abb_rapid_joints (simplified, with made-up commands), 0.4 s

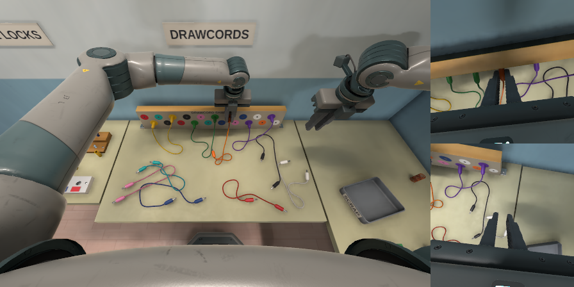R joints 109 65 -115 131 -100 75 -113, 499 -333 208, 21 0 -98, 0 -100 0, 20. L joints 83 7 -98 85 -106 79 -99, 633 -63 95, 18 0 -98, -1 -100 0, 12. Torso joints 796. Base. Head 0 56. Camera 121 -2 664, 56 0 -83, 0 -100 0
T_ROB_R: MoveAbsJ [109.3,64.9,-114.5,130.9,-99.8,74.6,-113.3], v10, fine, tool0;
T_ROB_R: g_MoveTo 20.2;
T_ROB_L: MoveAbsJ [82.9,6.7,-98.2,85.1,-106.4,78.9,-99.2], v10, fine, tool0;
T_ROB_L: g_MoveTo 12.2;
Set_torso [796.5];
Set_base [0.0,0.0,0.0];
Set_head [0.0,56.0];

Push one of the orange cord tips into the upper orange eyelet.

T_ROB_R: MoveAbsJ [109.1,64.7,-114.6,130.1,-99.6,74.4,-113.8], v10, fine, tool0;
T_ROB_L: MoveAbsJ [82.9,6.5,-98.4,83.8,-108.0,77.8,-99.7], v30, fine, tool0;
T_ROB_L: g_MoveTo 0.2;
